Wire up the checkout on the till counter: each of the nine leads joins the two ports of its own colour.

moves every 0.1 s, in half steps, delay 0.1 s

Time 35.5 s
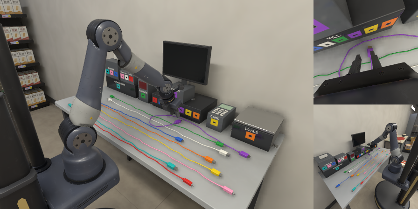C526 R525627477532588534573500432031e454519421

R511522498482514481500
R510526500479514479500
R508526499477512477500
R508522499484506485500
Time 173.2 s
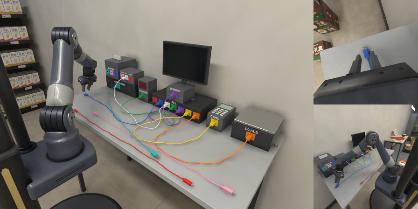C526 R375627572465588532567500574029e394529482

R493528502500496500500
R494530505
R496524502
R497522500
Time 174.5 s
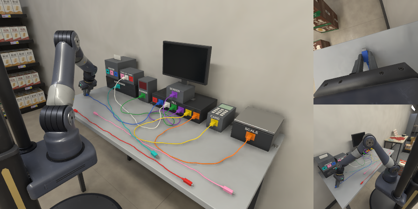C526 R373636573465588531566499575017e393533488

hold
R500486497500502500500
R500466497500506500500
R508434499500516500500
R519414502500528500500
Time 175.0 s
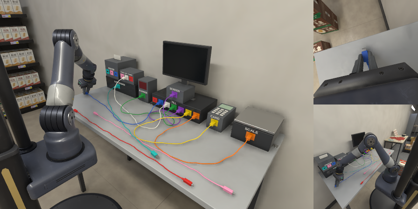C526 R374629573467588533570500571017e393530483

R532416507500542500500
R543430510500552500500
R549440512500556500500
R550442513500556500500
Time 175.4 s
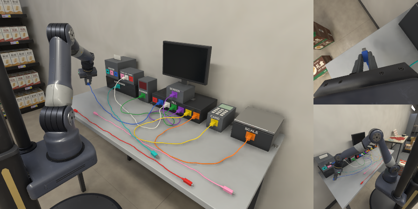C526 R381615575479588542589500546017e393525476

R550442513500556500500
R549442512500556500500
R549444512501556498500
R549444512501556498500
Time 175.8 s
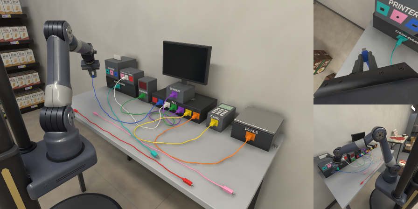C526 R392602578497588547600500506017e393522471

R552442511500558500500
R552446511500556500500
R562454514500556500500
R572462517500556500500
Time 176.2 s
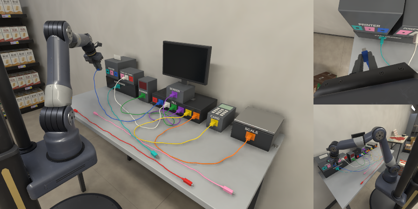C526 R403590581518588544593500463017e393522471

R572478517500548500500
R565488517501538498500
R546494512503526500500
R526498505502514501500
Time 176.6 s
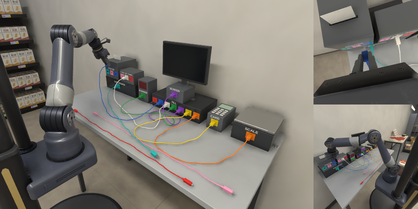C526 R418586585531588536576500435017e395527479

hold
hold
hold
hold
hold
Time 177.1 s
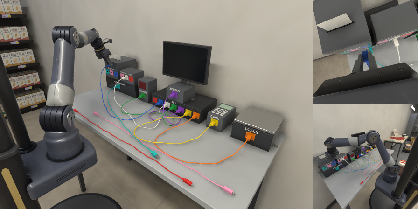C526 R420586585532588535573500432017e396528480

R500496497
hold
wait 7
R500520497
R500542497
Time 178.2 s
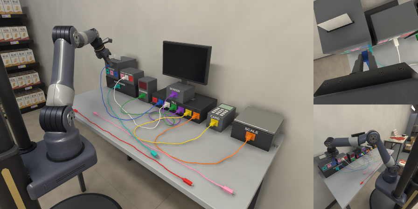C526 R420586585532588535573500432017e396528480

R502560497500500497500
R502566497
R504558498500500500500
R504542501
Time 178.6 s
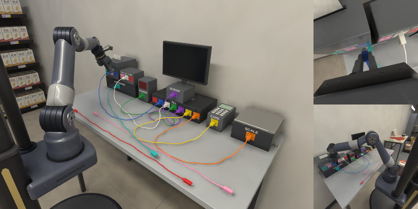C526 R420601585533588534573499432017e396530483

R509520504
R513506510
R513498510
R511498508
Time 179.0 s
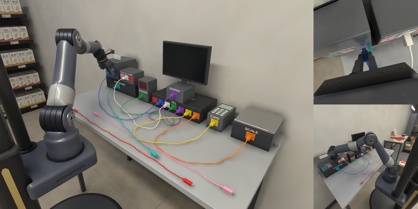C526 R423604587533588534573499432017e397532485

R512496511
R516498515
R522498521
R525498524
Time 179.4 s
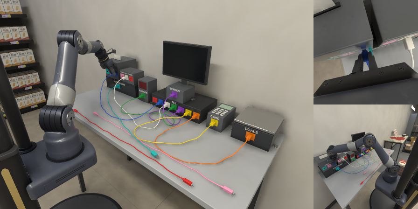C526 R424604589532589533573499432017e398533487

R521498518
hold
R515500514
R510500507
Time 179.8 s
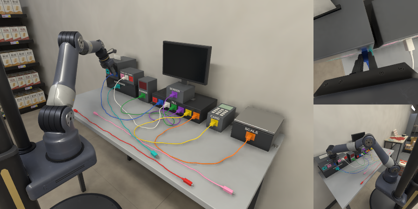C526 R424604589531589532573499432017e398534489

R504500501
R499498494
R500498493
R500498493
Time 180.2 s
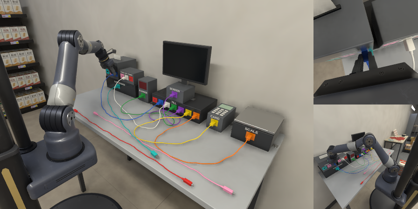C526 R424604589532588535573500432017e398533487

hold
hold
R501498496500502500510
R502498497500502500511
hold
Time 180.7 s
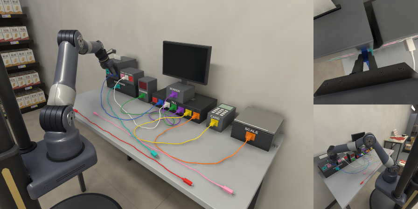C526 R424604589533588535573500432023e398533487

hold
hold
R500496497
R495488494
R489476484
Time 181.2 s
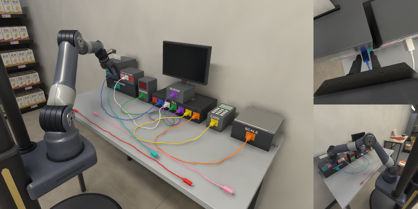C526 R424604589533588535573500432028e398532486

R475458464
R463444442500502500497
R457454417500506500500
R461476403500510500500
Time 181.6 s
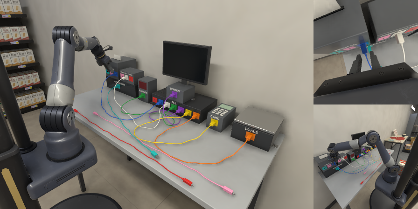C526 R418594580533588535572500431025e394524474

R467490395499514502500
R477498388497516500500
R500504387498516499500
R522506388500518500497
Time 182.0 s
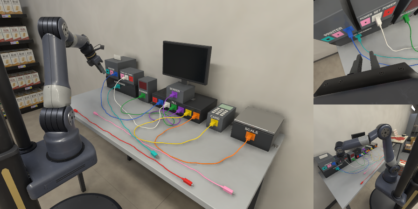C526 R411593560536588531566500425025e392517460

R543508397499520502500
R559510399499520502500
R568510406500520500500
R572510409500520500500
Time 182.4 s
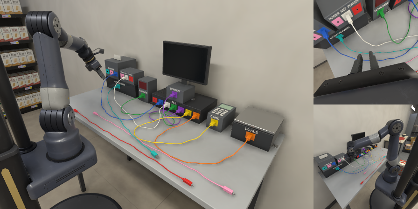C526 R421595534540588526553500415022e394512439

R570510410498520499500
R570510410498520499500
R572510409500520500500
R570510410500520500500
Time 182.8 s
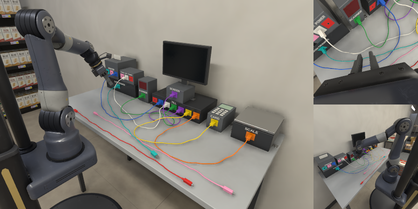C526 R435597517543588520542500409022e394512430

R572510409497520500500
R571510413498520499500
R571510413500520500500
R571510413500520500500
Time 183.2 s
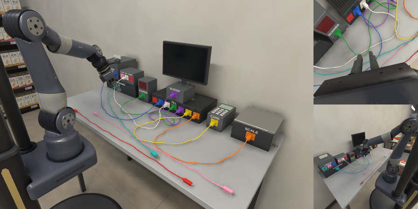C526 R450600497545588513528500404022e390512421

R572510411498520499500
R573510410498520499500
R571510413500518500500
R572510411498520499500
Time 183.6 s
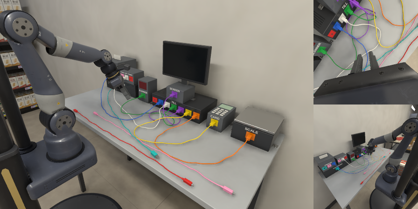C526 R465602477547588507513500401022e385512420

R573510410498520499500
R571510413498520499500
R572510411500520497500
R575510411500520497500
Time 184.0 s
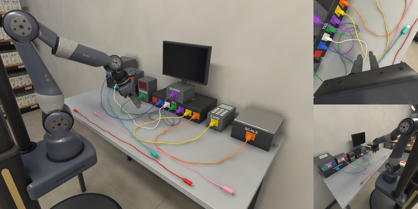C526 R480605458547588500499500400022e387512425

R575510411500520500500
R575510411500520500500
R574510408498520499500
R573510410498518499500
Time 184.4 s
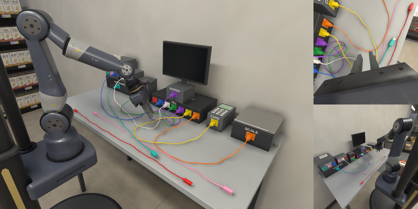C526 R495607438547588493484501401022e397512429

R572510411498518499500
R575512411498520499500
R575512411498520499500
R575510411500520500500
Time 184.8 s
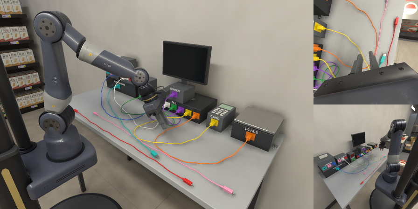C526 R510609419545588486470501405022e412514428

R573510410500520500500
R572512411498520499500
R574512413498520499500
R570510415498518499500
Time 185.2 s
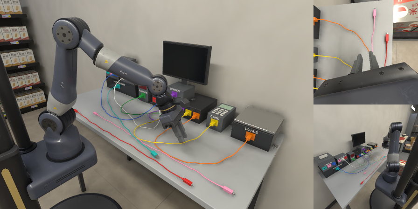C526 R526612399542588480456501410022e429519423

R571512413498518499500
R571518413500518500500
R569530419500518500500
R568540426498518499500
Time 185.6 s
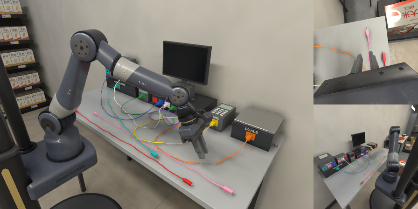C526 R541615379539588474444501417022e444528415

R557544441498516499500
R544540458498512499500
R526528475
R512516487498502499500
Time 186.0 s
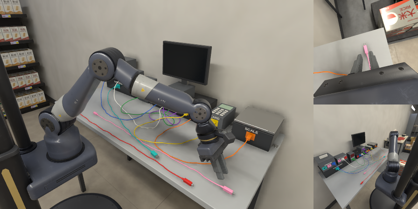C526 R554624366535588469434500425022e458542408

R505504496
hold
hold
hold
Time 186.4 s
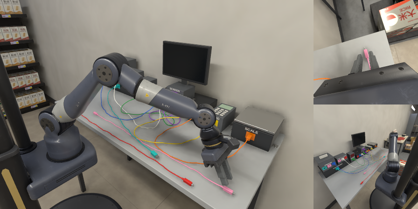C526 R556627364535588468433500425022e460544407

hold
hold
hold
R498498503
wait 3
R501514498502502501500
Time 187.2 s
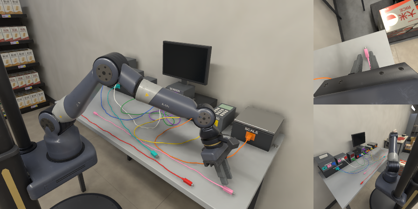C526 R556627364536588468434500425022e460544407

R505530496502504501500
R506534495
R502528497
R501524498
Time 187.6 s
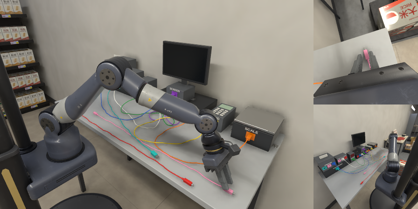C526 R557633363534589469432500427022e463547407

R501518498
R500510500
hold
hold
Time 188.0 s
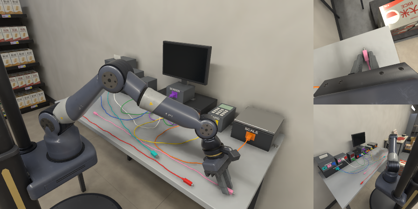C526 R557636363534588469432500426022e464550406

R497498500500500500478
hold
hold
hold
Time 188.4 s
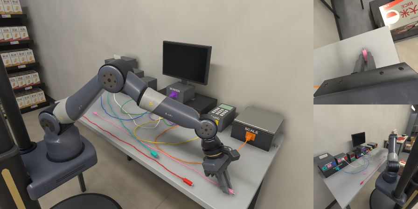C526 R557636363534588469432500426011e464549406

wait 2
R499490502
R498476503500498500500
R490448513500490500500
R478426529500484500500
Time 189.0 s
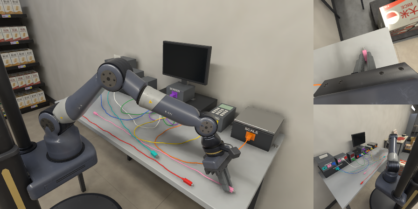C526 R557633364535589469433500425011e463548406

R459434554501482498500
R444458578500482500500
R436474587500482500500
R434478591502482501500
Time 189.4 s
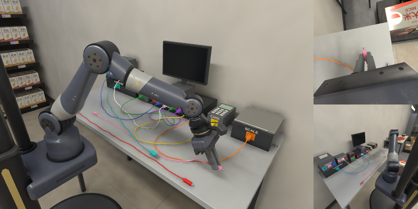C526 R548621377539588474444500417011e453535412

R434480591502482501500
R434480591500482500500
R433480592500482500500
R433478592502482501500
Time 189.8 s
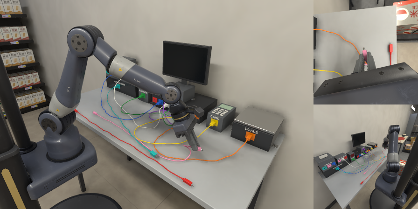C526 R533617397543588480456500410011e438524421

R437480590502482501500
R438480589500482500500
R435480589500482500500
R435480589502482501500
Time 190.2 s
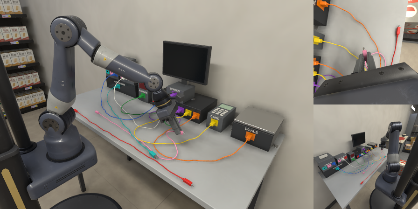C526 R519612417545588485469500405011e423517427

R437480590502482501500
R436480592502482501500
R436480592502480501500
R437480590502480501500
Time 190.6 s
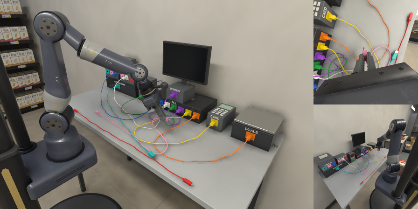C526 R504607440547588493485501401011e405512431

R437480590500482500500
R437480590500482500500
R437482590500482503500
R438480591502482501500
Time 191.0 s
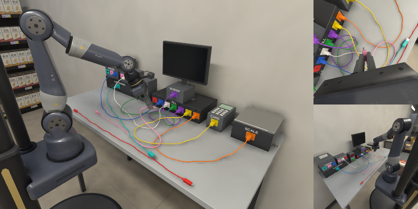C526 R491604457548588499497500400011e396512430

R437480593502482501500
R437480590502482501500
R438480591502480501500
R437480593502480501500
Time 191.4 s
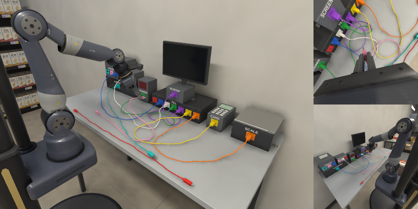C526 R477599477547588505510500401011e391512427

R437480593500482500500
R436480595500482500500
R436480595500482503500
R437480593500482503500
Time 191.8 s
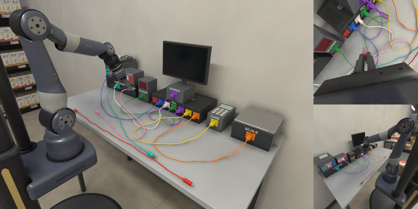C526 R461595500546588512526500403011e393512427

R437480593502482501500
R436480595502480501500
R437480593502480501500
R437480593500482500500
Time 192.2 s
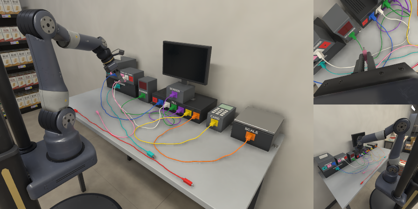C526 R449591518544588518538500407011e395512432

R439480594500482500500
R442480597502480501500
R452484599502478501500
R464486603502476501500
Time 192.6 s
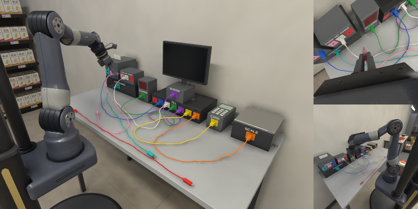C526 R436587539540588524551500414011e397513443

R481490608500474500500
R496494608501474498500
R506498595503476500500
R511498576502480501500
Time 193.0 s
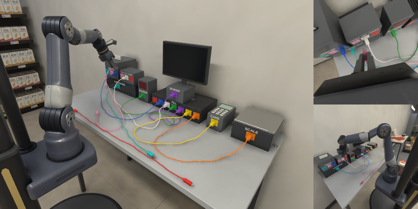C526 R432585563535588531566500425011e398518461

R511496548502486501500
R506498525503492500500
R504498505
R503498500
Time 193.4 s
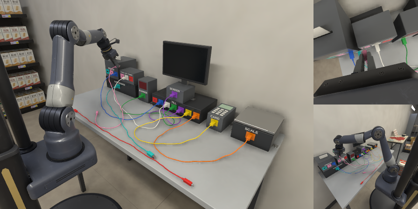C526 R434585573532588535573500431011e400522470

R501498498500500500500
hold
hold
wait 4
R501518496
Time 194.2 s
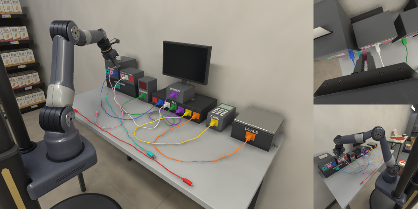C526 R434585573532588535573500432011e400522470

R499540494
R499560492
R497570490
R499560494500498500500
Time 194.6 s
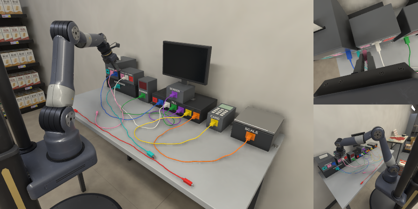C526 R434593572532588535573500431011e401522471

R501542498
R508522503
R511506508
R512500511
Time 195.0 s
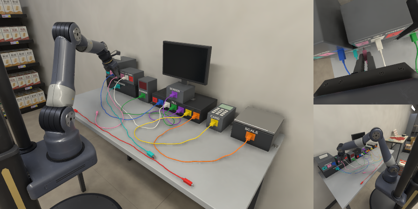C526 R434604573532588535573500432011e401524474

R511498508
R514498511
R519496514
R521496518
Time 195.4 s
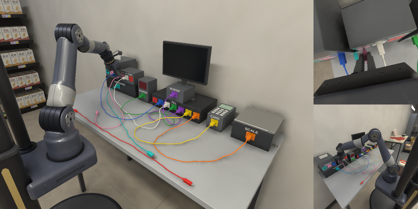C526 R437604576531588534574500432011e403526477

R523496520
R521496518
hold
R515498514
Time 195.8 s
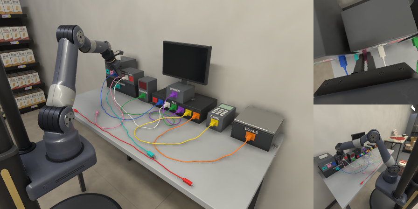C526 R437604576530589533574500432011e403527478

R510498507
R504496501
R499496494
R500496493
